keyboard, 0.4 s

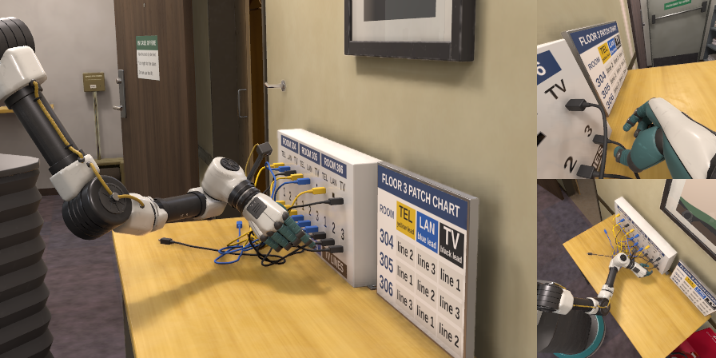R 69 408 1436, 74 66 11, 15 0 -99, 16, tips 15 25 124, 15 69 125, 7 43 74, -10 40 66, -22 39 60. Base. Camera 496, 0 19 98, 100 2 0

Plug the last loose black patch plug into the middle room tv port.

> a44 r29 s6 q1 x1
